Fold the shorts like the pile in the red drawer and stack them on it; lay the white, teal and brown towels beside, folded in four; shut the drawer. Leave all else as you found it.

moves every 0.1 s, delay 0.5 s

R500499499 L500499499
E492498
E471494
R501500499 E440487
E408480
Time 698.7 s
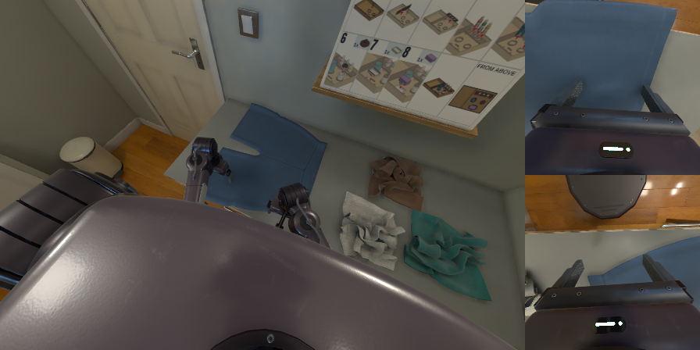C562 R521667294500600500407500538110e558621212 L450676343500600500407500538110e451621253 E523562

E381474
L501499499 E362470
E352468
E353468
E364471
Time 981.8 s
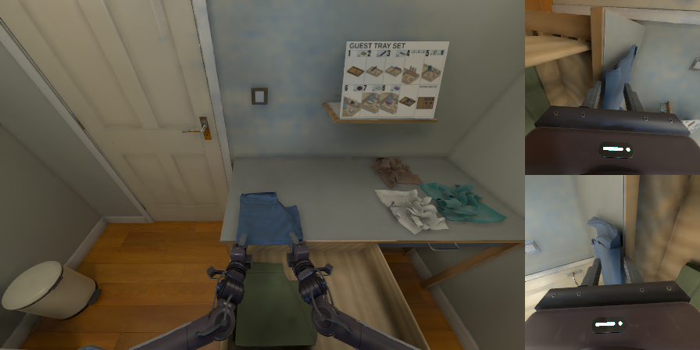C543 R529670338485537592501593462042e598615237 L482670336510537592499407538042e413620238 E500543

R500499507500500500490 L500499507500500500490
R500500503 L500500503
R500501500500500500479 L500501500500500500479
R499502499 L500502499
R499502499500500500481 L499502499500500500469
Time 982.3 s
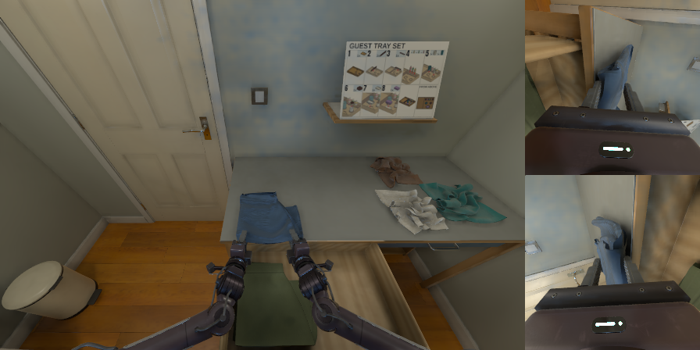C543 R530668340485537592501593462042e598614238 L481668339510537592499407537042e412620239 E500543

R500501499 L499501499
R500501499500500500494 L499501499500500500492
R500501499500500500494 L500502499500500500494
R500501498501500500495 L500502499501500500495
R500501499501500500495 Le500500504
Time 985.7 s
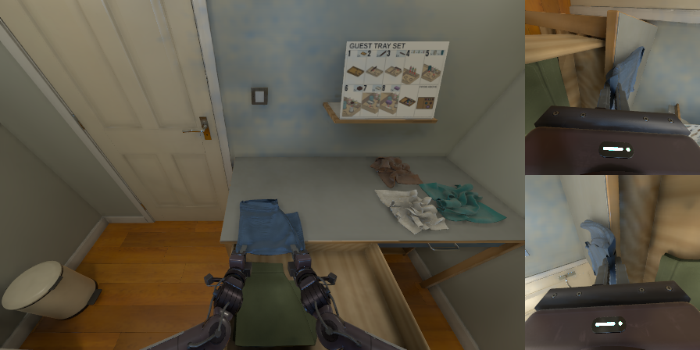C543 R530672328487548587501588452010e601612233 L482672327511548587499412548008e409618235 E500543

R500505487496499500500 L500505487496500500500
R500507486496500500500 L501506486496500500500
R501508485495500500500 L501507486495501500500
R501507485495500500500 L501508485494501500500
R501507485495500500500 L501508485495501499500
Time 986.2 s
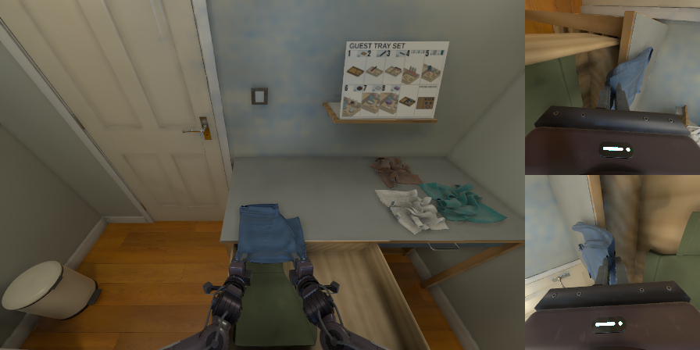C543 R531675321486553583500584446010e603611231 L483675320513554583499416554007e408618233 E500543

R500507484494500500500 L500507486495501499500
R500507485494500500500 L500507486495501500500
R501508486495501501500 L501507486494500500500
R501508485495501501500 L501507485494500500500
R501507484495500500500 L501507485495501500500
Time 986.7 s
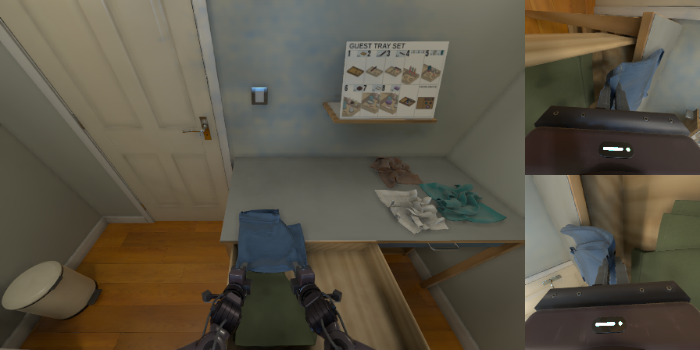C543 R531679313485560578501579439010e605609229 L483679313514561578499421562007e407617230 E500543

R500507485495500500500 L501507486495501500500
R500507485495500500500 L500507486495501499500
R500507485494500500500 L500507485494501499500
R500506486494500500500 L500507486494500500500e497499501
R501505486494500500500 L501506486494500500500
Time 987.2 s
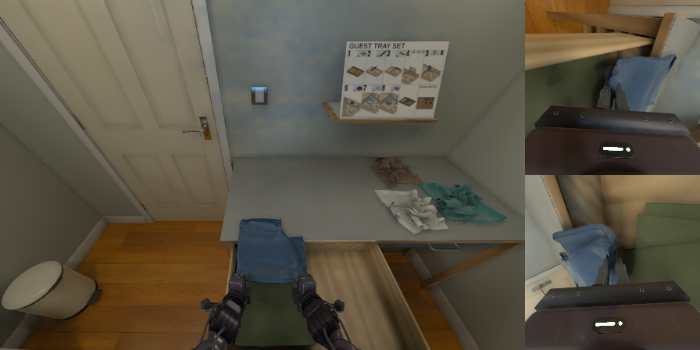C543 R532684305486568572500572431010e606608226 L484684305515568571500428569007e405616228 E500543

R501505486493500500500 L501505486493500500500
R501505486493500500500 L501504486493500500500
R501505486493500500500e505495503 L501504486493500500500
R501505487494500500500 L500504487494500500500
R500502492496500500500 L500503492496500500500
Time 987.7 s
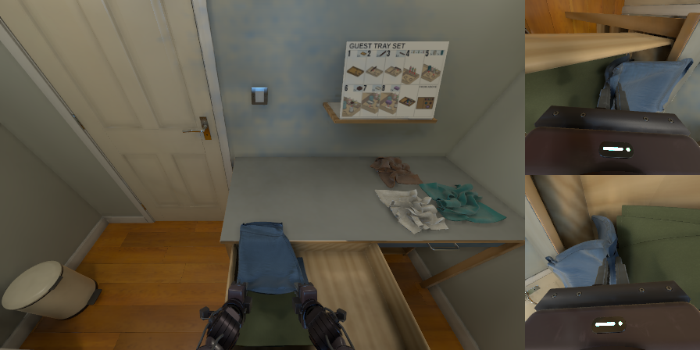C543 R532688298486575564499565424010e607606225 L484688298516575564500435576007e404615226 E500543

L500501496
hold
hold
hold
hold
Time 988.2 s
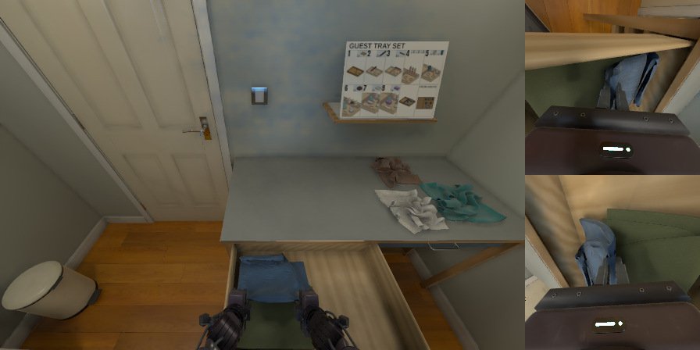C543 R533691291486583554500555416010e609604225 L485690291516582554500445584007e403614225 E500543

R500500499
R499500500
R499500500
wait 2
R500501493497500501500 L500501494497500500500
R500503488494500501500 L500503488493500500500
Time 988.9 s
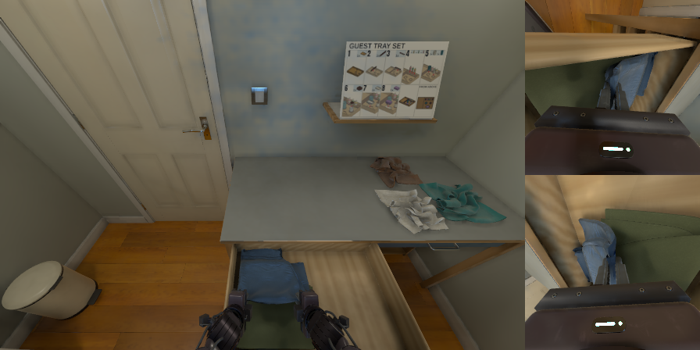C543 R532691291486583554500554416010e610604225 L485691291516583554500446584007e403614225 E500543

R500503486493499500500 L500504486492501500500
R500503485492499500500 L500504487493501500500
R501504485492500500500 L500503486493500500500
R501503486493500501500 L500503486492500500500
R500503486493500501500 L500504486492500500500
R500503487493500500500 L500503486493500500500
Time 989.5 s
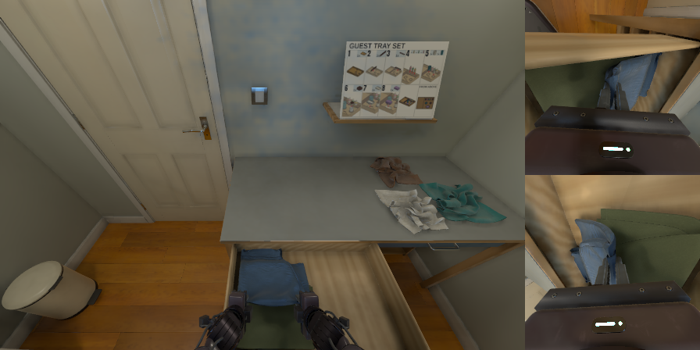C543 R532692289485585550499551414010e610604225 L485692289516585549500450587007e402614224 E500543

R500503485492500500500 L500503486493500500500
R501503485493500500500 L500503486493500500500
R501503485493499500500 L501503485493500500500
R501503486493499500500 L501503485493500500500
R500503485493500500500 L500503485493500500500
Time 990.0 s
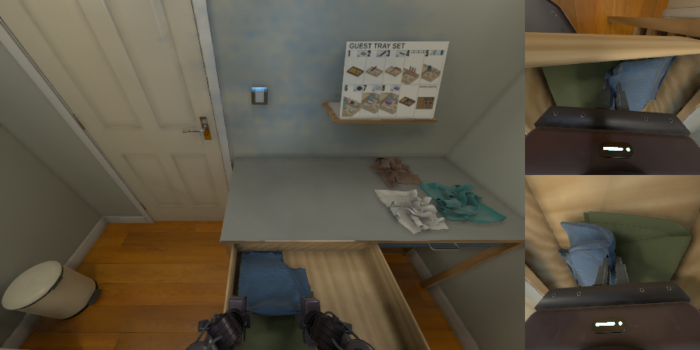C543 R533694281484591538499538408010e612602224 L485694282516592537501463593007e402613222 E500543

R500503485493500500500 L500502485493500500500
R500502485493500500500 L500503485493500500500
R500502486493500500500 L500503487493500500500
R500501492 L500501491
hold
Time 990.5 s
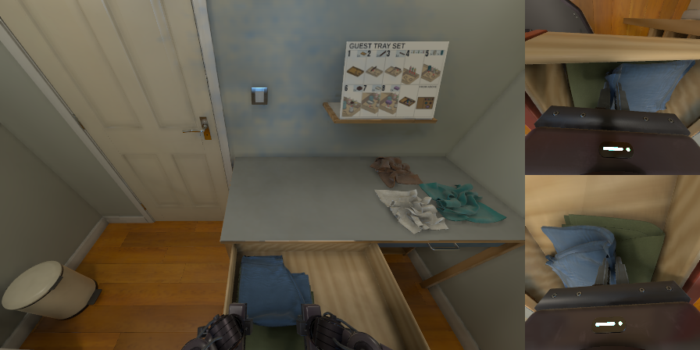C543 R533696274484595525500525403010e612601223 L485696274516596525501475597007e403613217 E500543

hold
R499500499
hold
R500500498 L499500498
R500499495499500500500 L499500495498500500500
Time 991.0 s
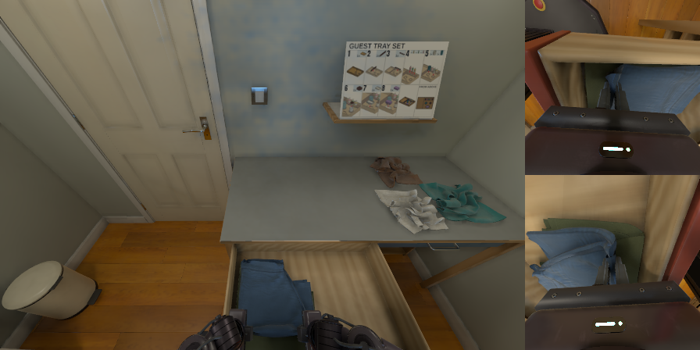C543 R533697267484598514500514401010e611601221 L485697268516598514500486599007e406613212 E500543

R499499492498500500500 L499500492
R499500491497500499500 L499500491498500500500
R498501491497500499500 L499501491497500500500
R499503494 L499503494
R500504497 L500505497
R500503499 L500504498
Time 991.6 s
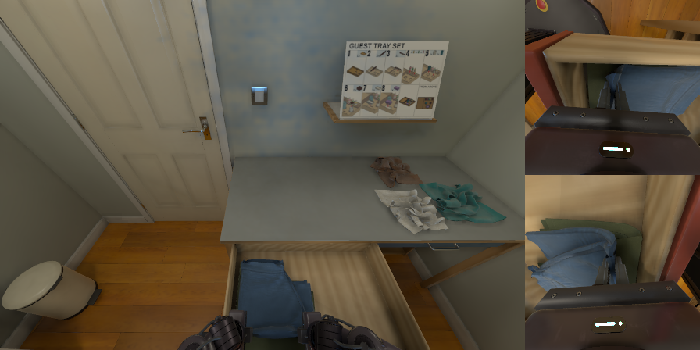C543 R533697266484598513500513401010e612601221 L485697267516598513500487599007e407613211 E500543

hold
hold
R499500500500501501517 L500500499500500500519
R499499500500501501518 L500500499499500500521
R500497498499500500500 L500497498
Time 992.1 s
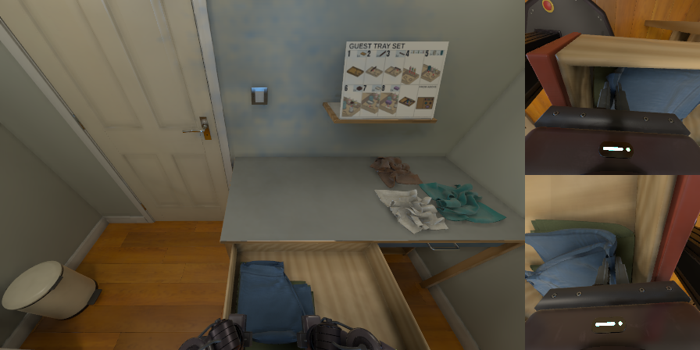C543 R533699264485598510500511401010e611602221 L485699264516598510501490599007e407613210 E500543

R500494497498500500520 L500494497499500500517
R500493496 L499493497499500500500
R500493496499500500510 L499493496498500500500
R500493496498500500500 L500493496
R500492496 L500492497499500500500
R499488498 L500488498
